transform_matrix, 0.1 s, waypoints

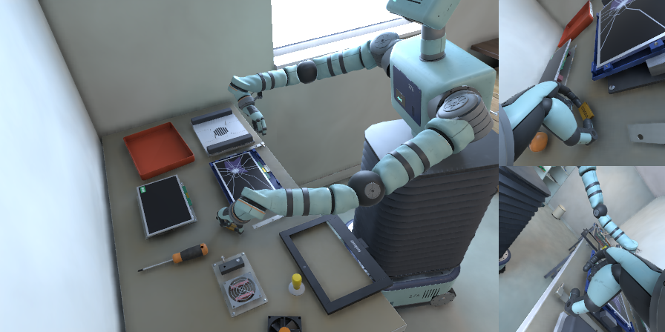R 580 -155 52, -9 27 -96, -29 91 29, 23, tips 14 15 90, 13 64 92, 5 36 62. L 727 242 1, 2 -2 -100, -79 62 -3, 15, tips 14 -20 91, 14 -57 92, 5 -38 53. Base. Camera 677 924 797, -3 -77 -64, -99 11 -8
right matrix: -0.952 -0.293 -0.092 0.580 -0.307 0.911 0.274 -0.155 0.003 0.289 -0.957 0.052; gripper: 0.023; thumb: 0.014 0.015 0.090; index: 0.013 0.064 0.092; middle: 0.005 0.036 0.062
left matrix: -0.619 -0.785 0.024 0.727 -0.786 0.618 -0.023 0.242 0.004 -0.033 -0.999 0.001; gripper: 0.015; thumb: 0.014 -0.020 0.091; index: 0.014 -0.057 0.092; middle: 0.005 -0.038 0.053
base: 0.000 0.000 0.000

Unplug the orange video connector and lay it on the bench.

right matrix: -0.953 -0.291 -0.091 0.579 -0.304 0.912 0.274 -0.155 0.003 0.288 -0.958 0.052; thumb: 0.014 0.014 0.090; index: 0.014 0.064 0.092; middle: 0.005 0.037 0.062
left matrix: -0.619 -0.785 0.026 0.726 -0.786 0.618 -0.021 0.242 0.000 -0.033 -0.999 -0.001; gripper: 0.000; thumb: 0.014 -0.025 0.089; index: 0.015 -0.051 0.090; middle: 0.005 -0.037 0.053
base: -0.001 -0.001 0.000
